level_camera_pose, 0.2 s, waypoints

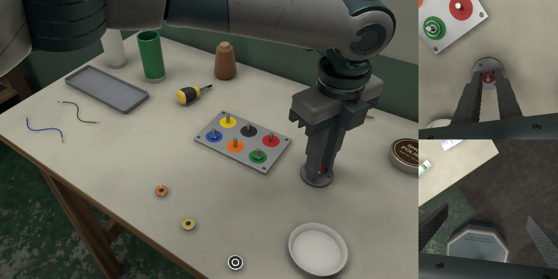R 290 277 -109, 0 100 0, 23 0 -97, 128. L 167 466 400, 0 100 0, 88 0 48, 21. Camera 1293, -4 70 71, 100 5 0
R573569223500600500523500403128 L542616350500600500588500548021

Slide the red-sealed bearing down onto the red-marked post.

L541611351499600500588501547000
